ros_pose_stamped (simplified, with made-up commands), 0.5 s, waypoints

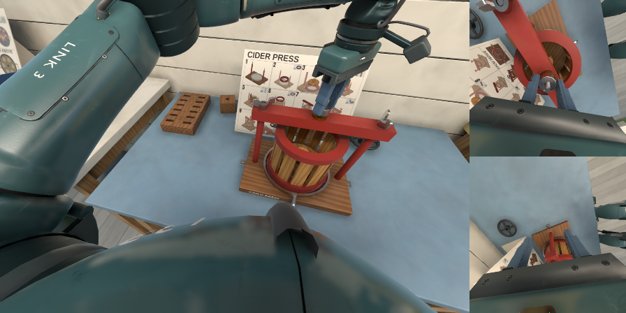R 440 -358 1037, 0 1 -100, -98 19 0, 64. L 476 -96 992, 0 0 -100, -75 66 0, 33. Base. Head 14 51. Camera 103 18 1219, 61 16 -77, 25 -97 0
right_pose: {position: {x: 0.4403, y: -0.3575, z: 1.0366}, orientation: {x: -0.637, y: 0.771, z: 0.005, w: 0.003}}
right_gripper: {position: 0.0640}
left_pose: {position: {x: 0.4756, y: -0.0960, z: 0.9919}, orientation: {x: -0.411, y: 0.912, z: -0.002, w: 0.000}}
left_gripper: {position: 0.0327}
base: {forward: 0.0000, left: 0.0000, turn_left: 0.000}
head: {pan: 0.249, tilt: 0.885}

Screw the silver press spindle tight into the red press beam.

right_pose: {position: {x: 0.4406, y: -0.3572, z: 1.0365}, orientation: {x: -0.637, y: 0.771, z: 0.005, w: 0.002}}
left_pose: {position: {x: 0.4779, y: -0.0943, z: 0.9915}, orientation: {x: 0.144, y: 0.990, z: -0.001, w: 0.004}}
left_gripper: {position: 0.0000}
base: {forward: 0.0000, left: 0.0001, turn_left: 0.000}
head: {pan: 0.247, tilt: 0.885}
